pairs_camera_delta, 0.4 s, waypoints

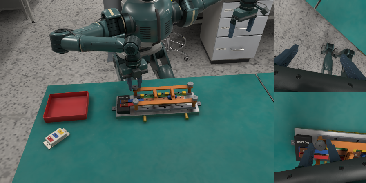R -11 -24 1058, 4 74 67, 93 -27 23, 32. L 504 -291 1164, 3 74 67, -88 33 -33, 110. Base. Camera 780, -4 -74 -67

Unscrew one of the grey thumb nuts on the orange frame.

R: position x=+0 y=+0 z=+0 rotation rx=+2.6 ry=+41.5 rz=+37.2 | L: position x=+0 y=+0 z=+0
